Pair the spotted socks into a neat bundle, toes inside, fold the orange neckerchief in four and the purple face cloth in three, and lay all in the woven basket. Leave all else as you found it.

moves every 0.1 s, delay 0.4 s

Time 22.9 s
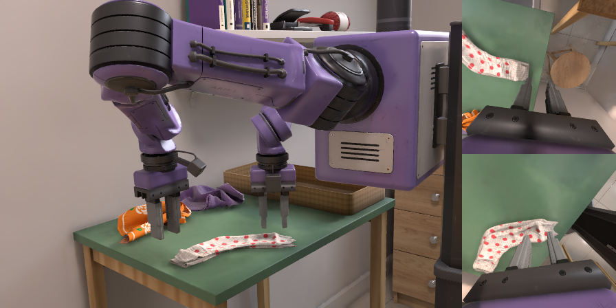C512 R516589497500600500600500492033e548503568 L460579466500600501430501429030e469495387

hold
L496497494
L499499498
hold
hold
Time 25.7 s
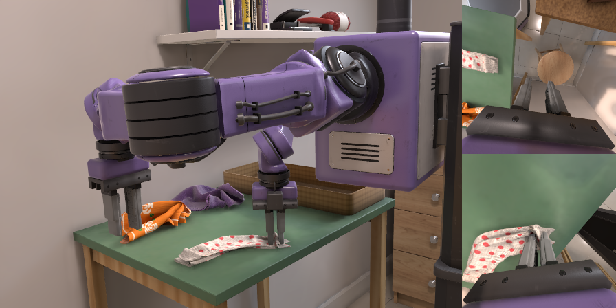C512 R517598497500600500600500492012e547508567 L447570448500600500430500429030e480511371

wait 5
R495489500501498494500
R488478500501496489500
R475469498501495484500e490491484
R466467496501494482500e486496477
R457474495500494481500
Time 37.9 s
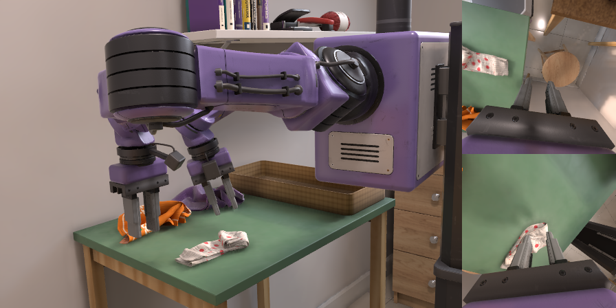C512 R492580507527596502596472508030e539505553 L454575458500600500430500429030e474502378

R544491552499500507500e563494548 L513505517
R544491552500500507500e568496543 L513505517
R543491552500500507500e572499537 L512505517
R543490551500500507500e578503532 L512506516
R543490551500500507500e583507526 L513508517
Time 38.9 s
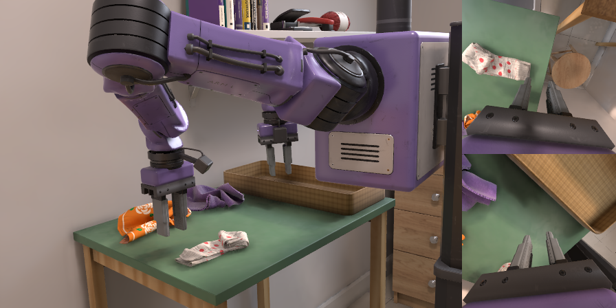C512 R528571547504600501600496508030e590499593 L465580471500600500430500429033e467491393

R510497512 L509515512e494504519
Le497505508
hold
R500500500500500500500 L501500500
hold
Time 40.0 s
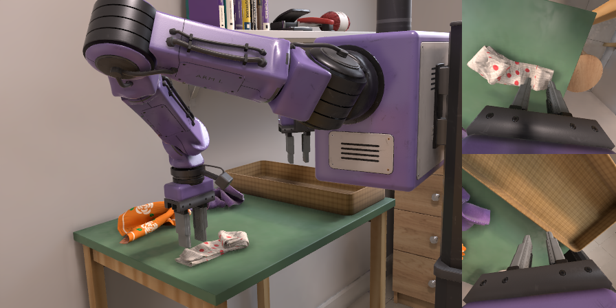C512 R540568561500600501600500508030e616502594 L473590481500600501430501429033e461489411

L500513500
L500509500
L500505500500501500500
hold
hold
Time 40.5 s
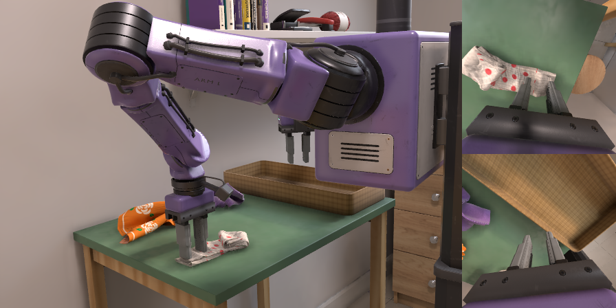C512 R540568561500600501600500508030e616502594 L473596481500600500430501429033e460492414

hold
hold
L500503500
L500503500500500500492
hold
L501503500499500500492
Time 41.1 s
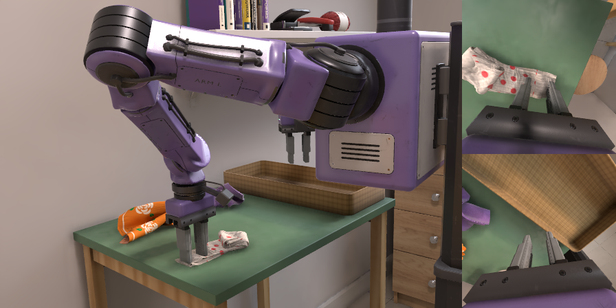C512 R540568561500600501600500508030e616502594 L473598481500600500429501429033e459493415

L500503499
L500504499500500500492
L500503500
L501503500500500500495
hold
L501504500499500500497
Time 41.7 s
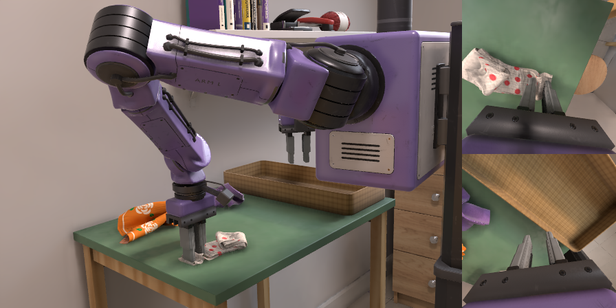C512 R540568561500600501600500508030e616502594 L473598481500600500429500429018e459492416

R500500501
hold
hold
hold
L504491503496503505500
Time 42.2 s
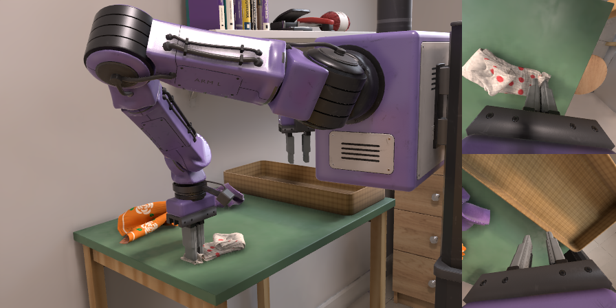C512 R540568561500600501600500508030e616502594 L473598482500600500429500429007e459492416

L508482506493506510500
L515474511489508515500
L522471515487509516500e512468558
L529473520486510517500
L533477523485510516500
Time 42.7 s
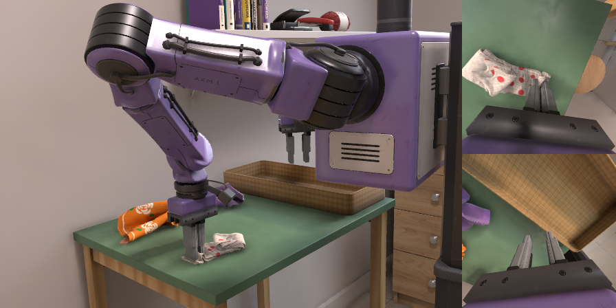C512 R540568561500600501600500508030e616502594 L474597482498600498428497430006e459492417

L535485524485510516500
L535493524484510515497e540491583
L533503522484510515500e543503579
L529511519484509514500e544513573
L522517514485509513500e542520563
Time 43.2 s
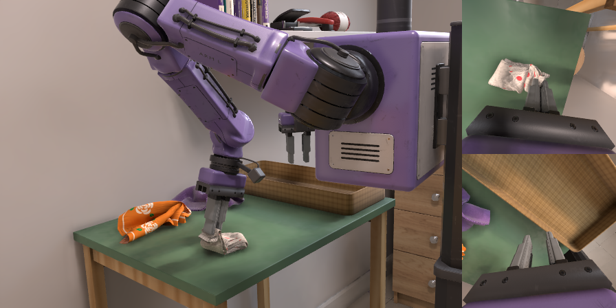C512 R540568561500600501600500508030e616502594 L484587489474595483424468443006e466479441

L515518510486507511500e536522550
L509514505491505508500
hold
hold
hold
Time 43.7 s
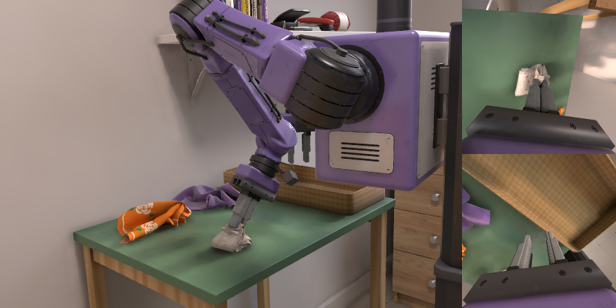C512 R540568561500600501600500508030e616502594 L496589496452581468427442463006e484480472

hold
hold
hold
L500500500
L500500500500500500524
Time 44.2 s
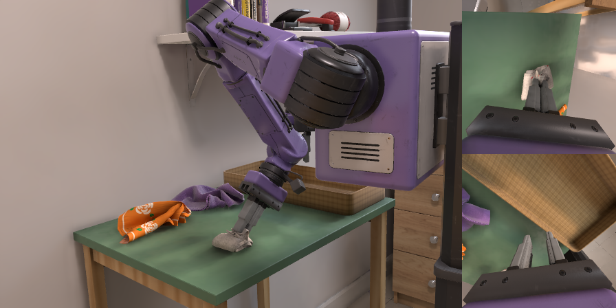C512 R540568561500600501600500508030e616502594 L497592497446577465430436468006e490484480

hold
L501499501
L506494504503500496500
L513486509507500489500
R497500495500502500500 L513479507510500484500e473484466
R493502488500505500503 L507473500511500484500e468481455
R485504477500510500500 L495471487510500486500e466480445
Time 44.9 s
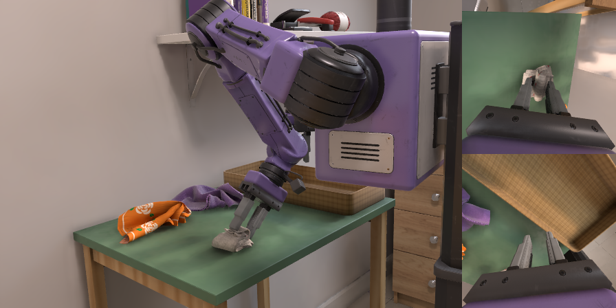C512 R540568561500600501600500508030e616502594 L497592497446577465430436468030e490484480

R478506466500515500514 L482470474508500489500e466479434
R471507456500520500500 L474474465507500490500e466484424
R467508449500525500511 L470479460507500490500e468492415
R465509445500528500500 L469485459507500489500e473500410
R464509444500529500512 L469488458507500489500e480508406
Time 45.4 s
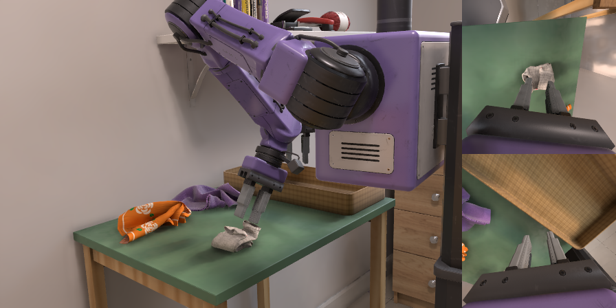C512 R538568558500600500600500503033e612501594 L501584498461589475420454462030e480477467

R464509443500529501500 L469489458507500490500e488516402
R463509443499529501512 L469490458507500490500
R463509443499529501500e437493462 L469490458506500490500
R463509443499529501512e441495458 L468490458506500490500
R463509443500529501500e445497454 L468489458506500490500
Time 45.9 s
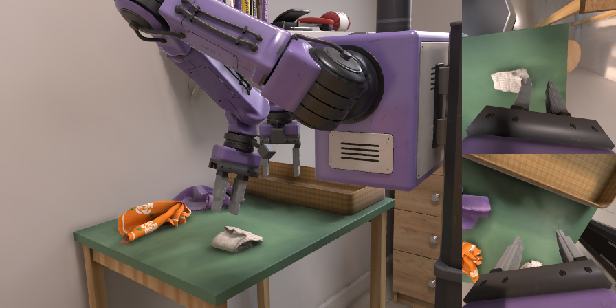C512 R526571541501600501597499474068e586495591 L490576485474595483414469459030e467474433

R464509443500530501500e449499450 L469489459507499490500
R466510446500526501500e456502451 L470489460506500491500
R468511451499519501500e463506454 L471489461504500493500
R473510459499512501500e471509461 L474490465502500495500
R479509469499507501500e479509470 L478491471501500497500
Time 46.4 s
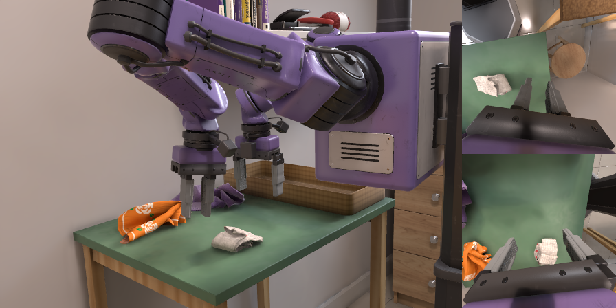C512 R509576517501600500576499435092e559492576 L475571467490599494411488457030e468487392

R486506479e487507480 L485494480
L491496488
hold
R499500499
hold
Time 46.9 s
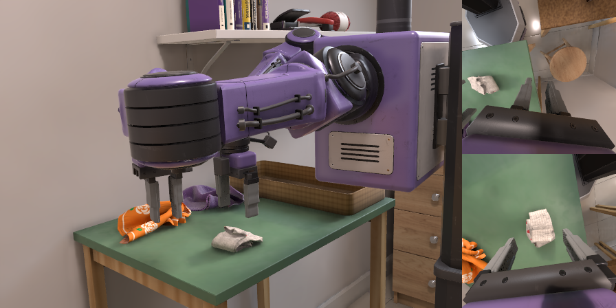C512 R496580498501600500556500417092e544494559 L463566452500600501410500456030e481514370

hold
R494503497500500500492
R489506495
R485509492500501500492
R484510491
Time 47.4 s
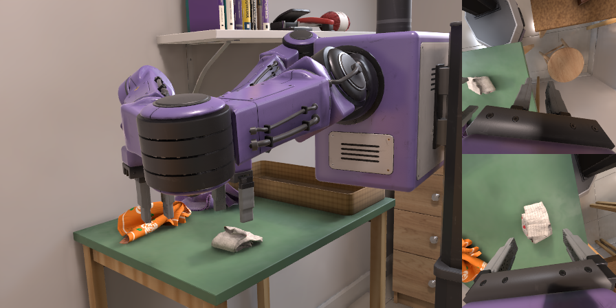C512 R494581495500600500555500416092e542495556 L461565450500600500410500456030e483518369

R485513492500500500492
R488517494
R494522497500500500492e495518494
R501523502
R510516507500500500492
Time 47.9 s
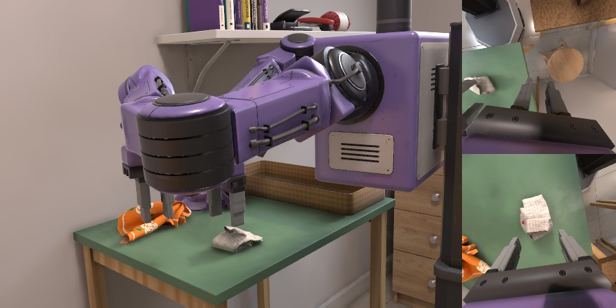C512 R490583493501600500555500416076e540497553 L461565449500600500410500456030e483518369

R517507512
R522501515500500501492
R524499517
R525501517500500500492e512493522
R524502517e512495521
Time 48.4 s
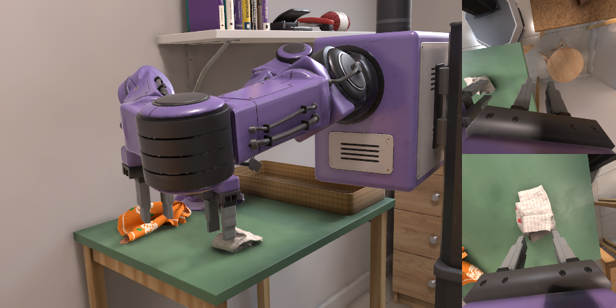C512 R487590492501600500554499416052e538503551 L461565449500600500410500456030e483518369

R523500515500500499492e512495520
R519495513
R511484507500500500509
R502476501500500500539
R493475493
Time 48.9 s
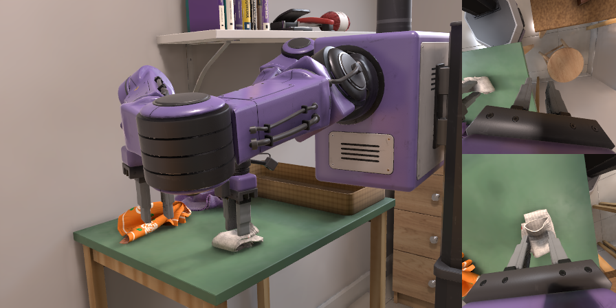C512 R497592498500600500555500416036e542500559 L461565449500600500410500456030e483518369

R487479489500500499540
R484485486500500500540e492498486
R484488486500500500536e492500486
R489492490e494502490
R494496494
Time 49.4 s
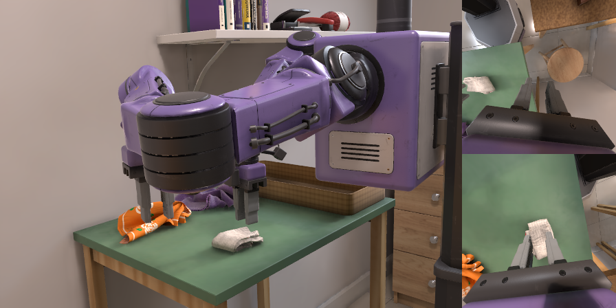C512 R501586501500600500554500416028e546495562 L461565449500600500410500456030e483518369

hold
hold
hold
R499513501500499500500
R498526502500498500500
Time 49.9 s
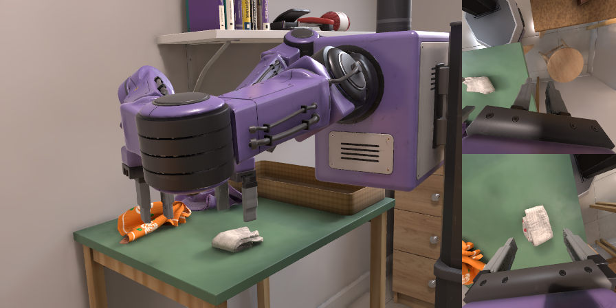C512 R496581496501600500554499416094e543494558 L461565449500600500410500456030e483518369

R497536503500497500500e494522497
R497538503e494525497
R498533503500498500500e495522497
R499527501e496519497
R500520501
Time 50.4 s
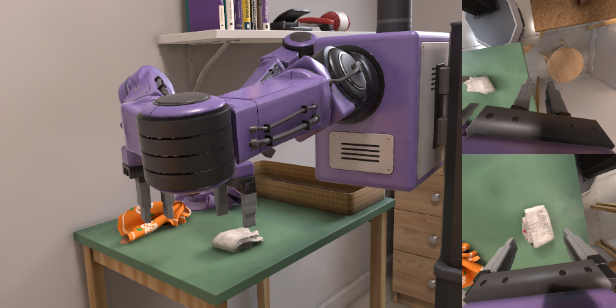C512 R495586496501600500555499417094e542496557 L461565449500600500410500456030e483518369

R500516500
R500510500
R500506500500500500460
R499502501500500500460
R499501502500500500460
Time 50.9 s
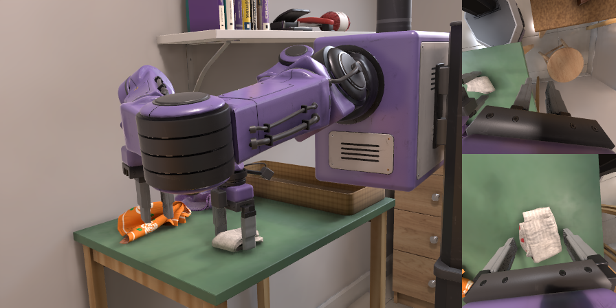C512 R494597497501600500557499418094e540504556 L461565449500600500410500456030e483518369

R500501501500500500490
R500501500500500500490
R500501500500500500490
R500501500500500500490
R500501500500500500490
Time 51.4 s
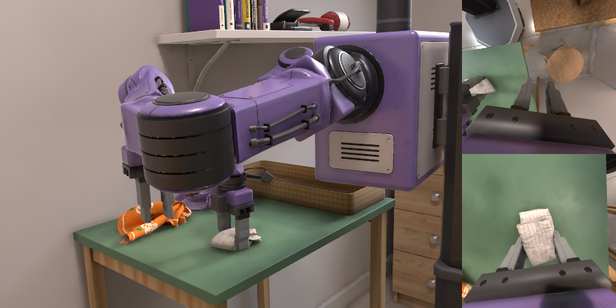C512 R494599498500600500557500418052e540506556 L461565450500600500410500456030e483518369

R500501500500500500490
hold
hold
hold
hold
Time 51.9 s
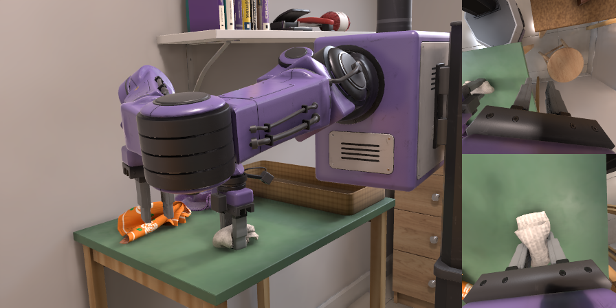C512 R494599498500600500557500418033e540506556 L461565449500600500410500456030e483518369

R501488505
R501474510
R501456516e513474518
R503447521e518469522
R504445531500502499500e524469528
R505450541500505499500e528471530
R507462551500513499500e533475533
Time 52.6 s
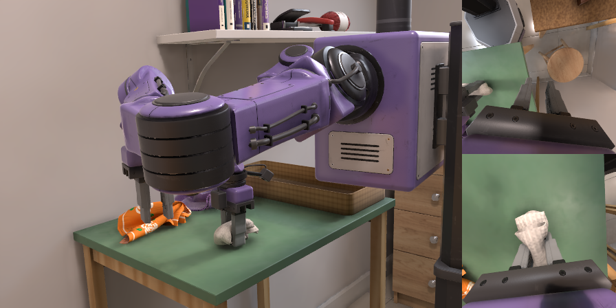C512 R494597499500600500557500418026e541503557 L461565449500600500410500456030e483518369

R508474559500521499500e535481533
R509486565500526499500e537486533
R508493569500528500500e538491532
R509498570500528500500e538496530
R509499571500529500500e538497527
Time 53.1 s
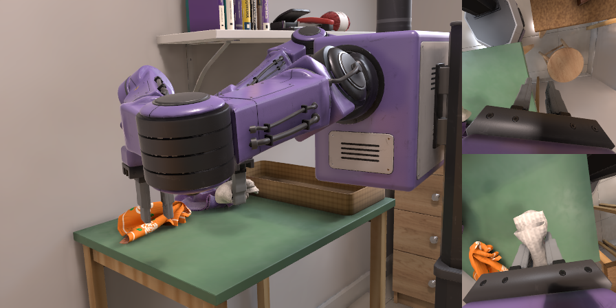C512 R496578510500600500555500416026e551491568 L461565449500600500410500456030e483518369

R509500571500528499500e536499523
R509500571500528499500e535499520
R509500571501528500500e534501518
R508500571501528500500e530502515
R509500571501528500500e527504513
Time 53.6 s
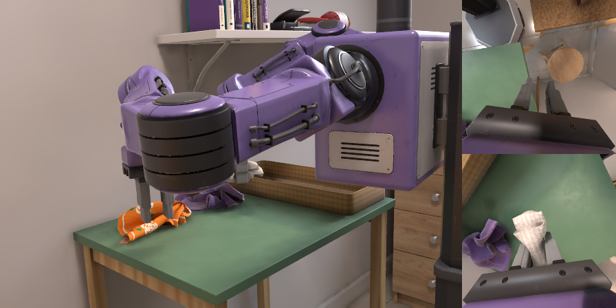C512 R500573539500600499518499402025e567488580 L461565449500600500410500456030e483518369

R509500571500528500500e525504511
R509500571500528500500e522504509
R509500571500528500500e517507508
R509502571501528499500
R508506568501528500500
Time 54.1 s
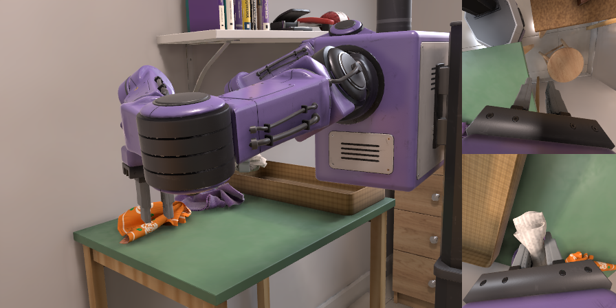C512 R505573568500600499478499402025e581488587 L461565449500600500410500456030e483518369

R508517562501523500500
R506530553501517500500
R505541540e493524503
R503545527501504500500e491528503
R502543516
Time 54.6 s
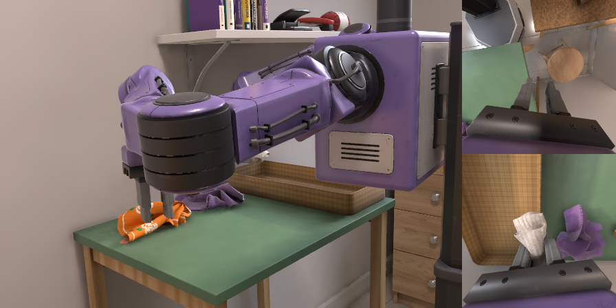C512 R509574597500600499442499419025e588491590 L461565449500600500410500456030e483518369

R501537509
R501532505
R500527502
R500518501
R500509500
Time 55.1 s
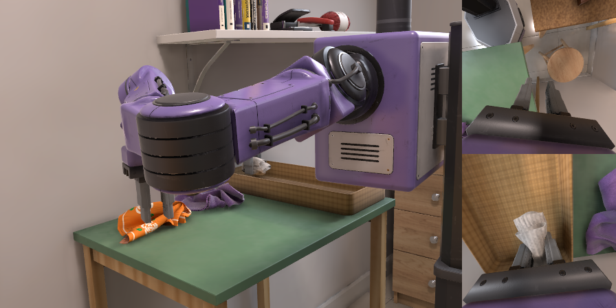C512 R511588613500600499430500429025e585500592 L461565450500600500410500456030e483518369

hold
hold
hold
R500500500500500500531
R500497500
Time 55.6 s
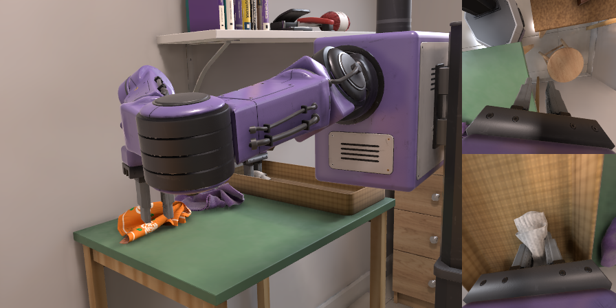C512 R512598614500600500430500428025e583504591 L461565450500600500410500456030e483518369

R500486500
R500474500
R500465500
R500461499e510484501
R500460498 L500500500
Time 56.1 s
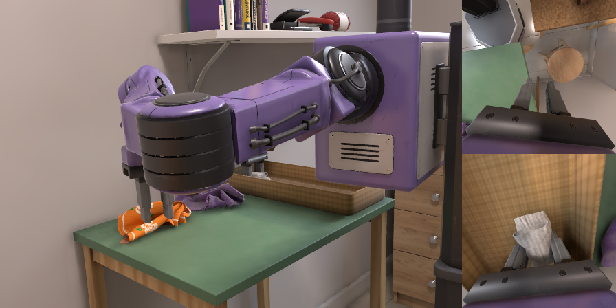C512 R512598614500600500430500428056e583504591 L461565449500600500410500456030e483518369

R501461494499499500500 L499501503500502500500
R502465484499495500500 L494505514500507500500
R503470473499491500497 L487510526500514500500
R504476461500486499500 L480512538500522500500
R505481451500482499494e512487500 L475512547500529500503e463428555
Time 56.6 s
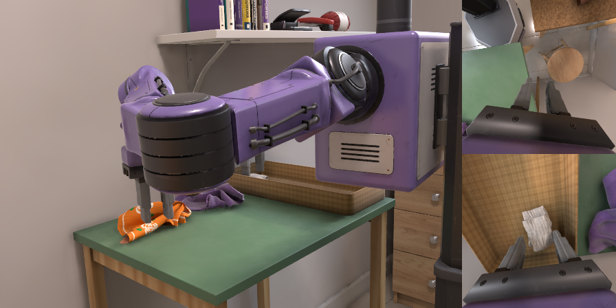C512 R512587614500600500430500428056e586498592 L461565449500600500410500456030e483518369

R506485444500479499500 L471509556501534500500e463445567
R507487440500477500496 L470507562501538500500e466464570
R507488437500476500500 L470506565502540500500e470479572
R507488436499476500496 L470506566502541500503e474492570
R507489436499476500500 L470507566502541500500e478503567
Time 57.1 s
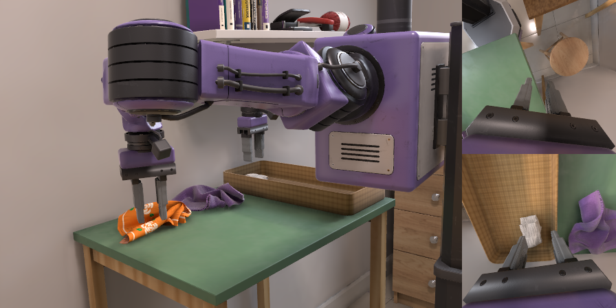C512 R512573602500600500441500420049e591491591 L456569460501600499403500476033e473497380

R507489437499476499500 L470510564501540500500e482511565
R507489441499479499500 L473519560501535501500e486518561
R506490446499483499500 L475530553501528501500
R505491456499489500500 L480540543502518500500
R504493464500493500500 L484544533502511500500
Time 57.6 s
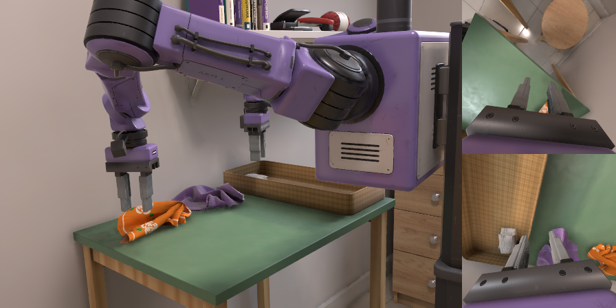C512 R514568577500600500470500405041e593487590 L444571485501600499404501530036e462487409

R503494474 L489540524
R502495481 L492532517501503501500
R502497489499499500500 L495520510
hold
hold
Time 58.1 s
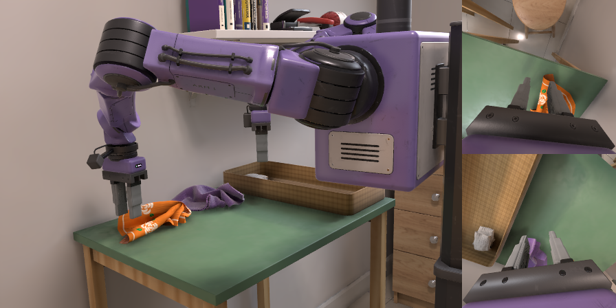C512 R516564558500600500491500400041e589483588 L436581504501600499421502561036e458496432

hold
hold
L499508503500499500500
L498516506500497500500
L499520507e500516511
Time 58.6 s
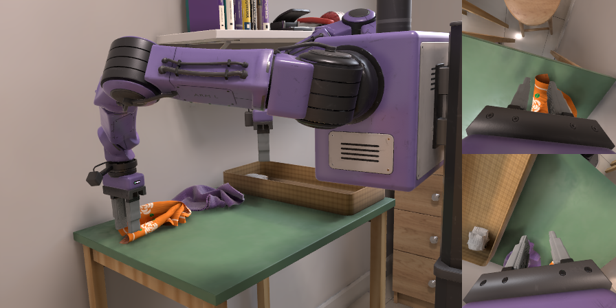C512 R516563552500600499493499400041e588481587 L433592510500600500423500564036e459501438

L499518505
L500515503
L499513501
L500509500
L500505500500499500492
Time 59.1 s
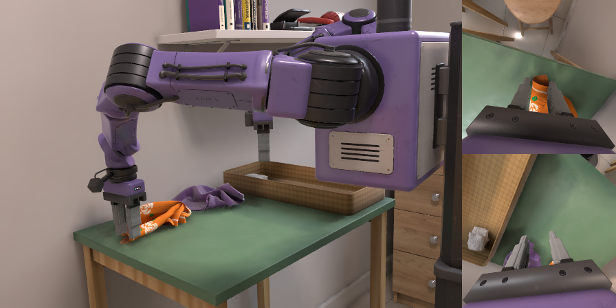C512 R516563552500600499493499400041e588481587 L433596512501600500422501562036e459504441

L499505500
L498505500499500500492
L499505500499500500492
L500505499499500499492
L500505499499500499492
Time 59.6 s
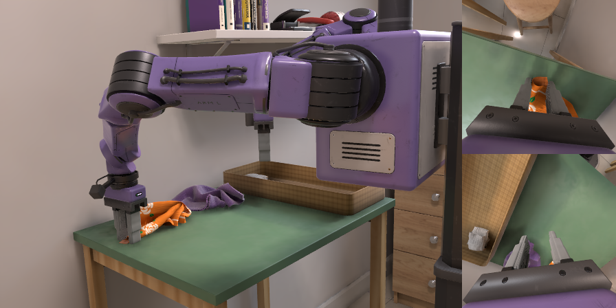C512 R517563552500600499493499400041e588481587 L433599512500600500421500561028e459507442

L500505498499500499493
hold
L500505499499500500496
hold
L501505499
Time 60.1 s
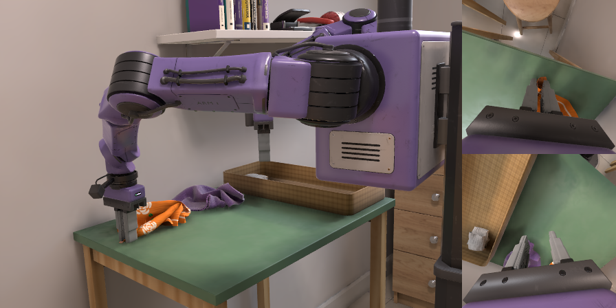C512 R517563552500600499493499400041e588481587 L432599513500600500421500561009e459507443

hold
L501505499500500499497
hold
hold
R502501498 L508497491499497499500
R504502495 L516488483499493499500
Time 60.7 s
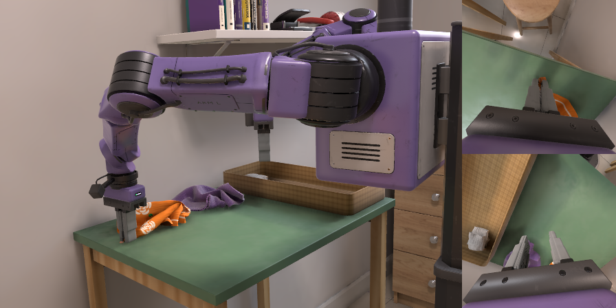C512 R517563552500600499493499400041e588481587 L432599513499600500421500561005e459507443

R506502491 L525478472499489500500
R506502487 L533470465500485500497e500466457
R502503484500496500500 L540473457500483500500e502469450
R496505482500491500500 L545481453500481499500e505473448
R490506482500487500500 L547490451500480499500e507480449
